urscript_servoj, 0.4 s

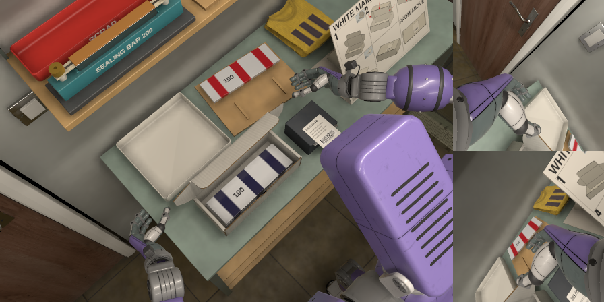R joints 65 77 -56 116 42 -33 142, 556 -260 199, 54 77 -34, 62 -64 -45, 62, tips 15 8 124, 21 85 125, 4 85 125, -12 85 122. L joints 37 67 -19 115 49 -42 123, 557 271 200, 54 -77 -34, -62 -64 45, 62, tips 15 -8 124, 21 -85 125, 4 -85 125, -12 -85 122. Torso joints 456. Base. Camera 184 260 1199, 34 -22 -92, -69 -72 -8
servoj([1.1424, 1.3428, -0.9740, 2.0275, 0.7254, -0.5710, 2.4863]) # right
rq_move(91) # right
set_thumb([0.015, 0.008, 0.124]) # right
set_index([0.021, 0.085, 0.125]) # right
set_middle([0.004, 0.085, 0.125]) # right
set_ring([-0.012, 0.085, 0.122]) # right
servoj([0.6517, 1.1633, -0.3294, 2.0047, 0.8617, -0.7273, 2.1414]) # left
rq_move(91) # left
set_thumb([0.015, -0.008, 0.124]) # left
set_index([0.021, -0.085, 0.125]) # left
set_middle([0.004, -0.085, 0.125]) # left
set_ring([-0.012, -0.085, 0.122]) # left
set_torso([0.456])
set_base([0.000, 0.000, 0.0000])

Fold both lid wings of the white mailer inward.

servoj([0.9690, 1.1569, -0.9030, 1.9639, 0.0861, -0.7020, 2.7223]) # right
set_index([0.020, 0.085, 0.125]) # right
servoj([0.5964, 0.9202, -0.3303, 1.9473, 0.2988, -0.7318, 2.1949]) # left
set_index([0.020, -0.085, 0.126]) # left
set_ring([-0.012, -0.086, 0.122]) # left
